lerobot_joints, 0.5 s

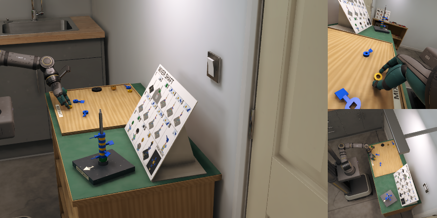R joints -101 85 -79 113 43 63 124, 413 106 25, 47 -16 -87, -31 -95 0, 16, tips 13 18 105, 13 57 106, 6 36 62. Torso joints 507. Base. Camera 212 -1771 760, 30 87 -38, 94 -33 0
{"j1.pos": -101.3, "j2.pos": 85.3, "j3.pos": -79.2, "j4.pos": 112.6, "j5.pos": 43.3, "j6.pos": 63.0, "j7.pos": 123.6, "grip.pos": 20, "thumb_x.pos": 12.6, "thumb_y.pos": 17.6, "thumb_z.pos": 104.8, "index_x.pos": 12.6, "index_y.pos": 57.3, "index_z.pos": 106.0, "middle_x.pos": 5.7, "middle_y.pos": 36.1, "middle_z.pos": 61.8, "t1.pos": 507.5, "forward.pos": 0.0, "left.pos": 0.0, "turn_left.pos": 0.0}

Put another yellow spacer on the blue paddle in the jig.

{"j1.pos": -101.1, "j2.pos": 85.7, "j3.pos": -78.6, "j4.pos": 112.5, "j5.pos": 43.7, "j6.pos": 62.6, "j7.pos": 123.9, "grip.pos": 0, "thumb_x.pos": 12.9, "thumb_y.pos": 26.2, "thumb_z.pos": 104.4, "index_x.pos": 13.7, "index_y.pos": 44.1, "index_z.pos": 105.4, "middle_x.pos": 5.7, "middle_y.pos": 36.7, "middle_z.pos": 61.5, "t1.pos": 507.5, "forward.pos": 0.1, "left.pos": 0.1, "turn_left.pos": 0.0}
